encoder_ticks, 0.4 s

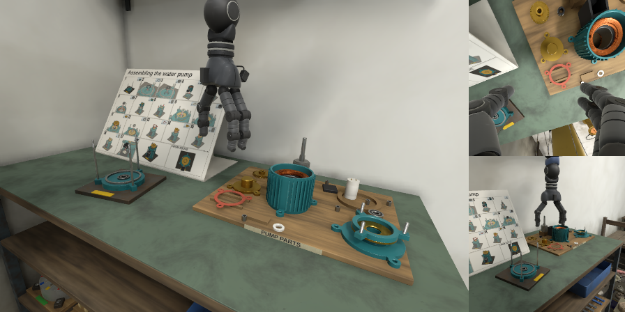R joints 98 51 -120 110 -66 -3 -83, 686 -340 175, 0 0 -100, -64 -77 0, 123, tips 0 -73 177, 15 72 178, -15 72 178. Torso joints 888. Base. Camera 141 -498 303, 93 20 -30, 22 -97 4
3167,2624,685,3298,1293,2014,1101,123,0,-73,177,15,72,178,-15,72,178,888,0,0,2048

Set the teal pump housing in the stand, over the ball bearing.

3187,2709,643,3236,1306,2034,832,124,0,-73,177,15,72,178,-15,73,178,884,0,0,2048
